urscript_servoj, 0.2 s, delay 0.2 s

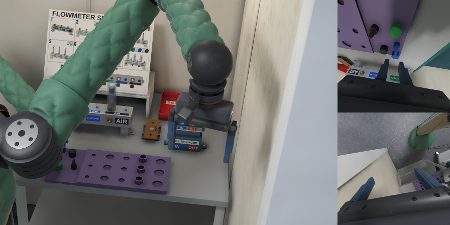R joints 121 14 53 130 50 90 26, 80 -649 565, 0 0 -100, 0 100 0, 110. L joints 91 17 -117 126 43 -88 -54, 586 -61 84, 58 7 -81, -12 99 0, 26. Torso joints 767. Base. Camera -871 -811 1272, 82 20 -54, 28 -96 7
servoj([2.1071, 0.2423, 0.9240, 2.2713, 0.8664, 1.5772, 0.4525]) # right
rq_move(0) # right
servoj([1.5807, 0.2902, -2.0479, 2.1965, 0.7455, -1.5291, -0.9417]) # left
rq_move(194) # left
set_torso([0.767])
set_base([0.000, 0.000, 0.0000])

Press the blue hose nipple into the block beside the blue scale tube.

servoj([2.1072, 0.2435, 0.9253, 2.2706, 0.8672, 1.5769, 0.4527]) # right
servoj([1.5664, 0.2862, -2.0582, 2.1851, 0.7297, -1.5234, -0.9389]) # left
set_base([0.000, 0.000, -0.0003])
